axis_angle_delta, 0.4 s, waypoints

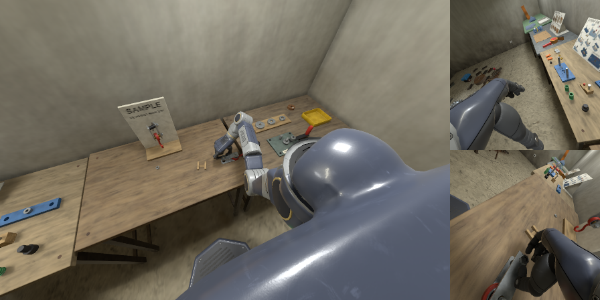R 476 -315 863, 1 0 -100, 17 99 0, 14, tips 17 26 107, 17 68 108, 6 44 74, -10 40 66, -22 39 60. L 342 479 1251, 25 8 -97, -3 -100 -9, 96, tips 15 12 123, 21 -106 124, 4 -106 125, -13 -107 122, -28 -104 102. Base. Head -36 53. Camera 93 -44 1543, 49 -36 -80, -59 -81 0

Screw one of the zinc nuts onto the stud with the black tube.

right position: -0.1 0.3 0.1; rotation: 0.00 0.00 1.00 45.7; gripper: 1.4; thumb: 0.0 0.0 0.0; index: 0.0 0.0 0.0; middle: 0.0 0.0 0.0; ring: 0.0 0.0 -0.1; little: 0.0 0.0 0.0
left position: 0.0 0.0 0.0
base: 0.0 0.0 0.0
